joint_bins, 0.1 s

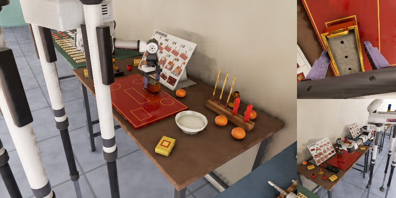R joints -67 79 101 122 105 87 53, 633 26 56, -1 0 -100, -94 35 1, 70. Torso joints 688. Base. Camera -311 -653 631, 69 52 -50, 60 -80 1

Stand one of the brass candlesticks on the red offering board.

128 131 124 130 124 130 127 162 128 128 128 128
